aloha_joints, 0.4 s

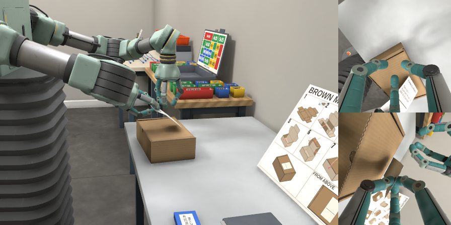R joints 73 8 -106 119 39 -108 136, 499 97 156, 82 32 -47, 46 10 88, 0, tips 0 -8 146, 5 3 145, -6 3 146. L joints 65 33 -57 89 119 -137 -70, 549 221 141, 0 0 -100, 98 21 0, 32, tips 0 24 147, 21 -12 146, -21 -12 147. Torso joints 363. Base. Camera 468 -1015 478, 7 95 -29, 100 -7 2
[1.137, 0.577, -0.989, 1.549, 2.081, -2.384, -1.223, 0.22, 0.000, 0.024, 0.147, 0.021, -0.012, 0.146, -0.021, -0.012, 0.147, 1.280, 0.148, -1.844, 2.076, 0.683, -1.888, 2.381, 0.00, 0.000, -0.008, 0.146, 0.005, 0.003, 0.145, -0.006, 0.003, 0.146, 0.363, 0.000, 0.000, 0.000]

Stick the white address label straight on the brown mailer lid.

[1.140, 0.497, -1.012, 1.516, 2.045, -2.372, -1.187, 0.22, 0.000, 0.024, 0.147, 0.020, -0.012, 0.146, -0.021, -0.012, 0.147, 1.234, 0.146, -1.901, 2.034, 0.592, -1.852, 2.399, 0.00, 0.000, 0.003, 0.139, -0.009, -0.005, 0.135, 0.009, -0.005, 0.136, 0.363, 0.000, 0.000, 0.000]
